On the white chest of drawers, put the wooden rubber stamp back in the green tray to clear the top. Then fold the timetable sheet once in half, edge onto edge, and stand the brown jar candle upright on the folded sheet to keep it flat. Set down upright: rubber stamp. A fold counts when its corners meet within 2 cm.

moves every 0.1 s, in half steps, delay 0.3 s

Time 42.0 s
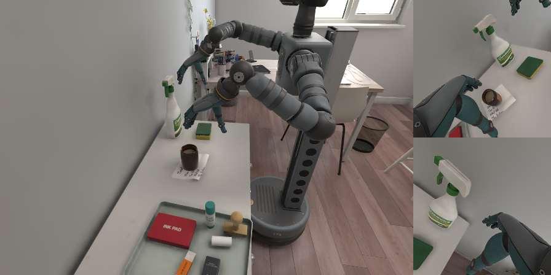C535 R484589489500600500401500514096t515488623i521606624m504606625r487607622l472604602e537544548 L502594401499600500592501462096t515513623i521395624m504393625r487393622l472395602e578580376

hold
hold
hold
hold
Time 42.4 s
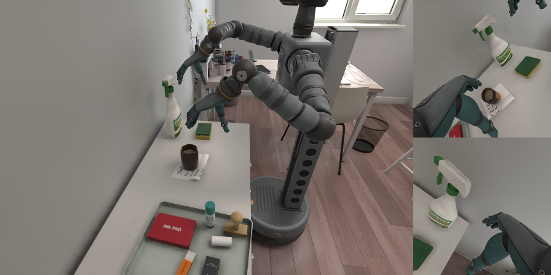C535 R484589489500600500401500514096t515488623i521606624m504606625r487607622l472604602e537544548 L503594401500600500592500461096t515513623i521395624m504393625r487393622l472395602e578580375

hold
hold
hold
hold
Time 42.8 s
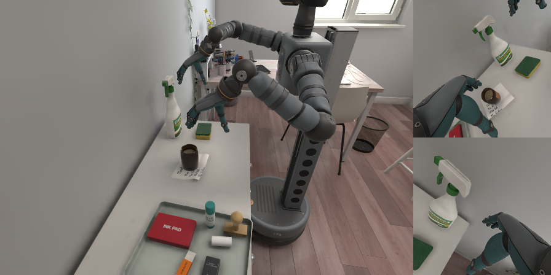C535 R484589489500600500401500514096t515488623i521606624m504606625r487607622l472604602e537544548 L503594401500600500592500461096t515513623i521395624m504393625r487393622l472395602e578580375

hold
hold
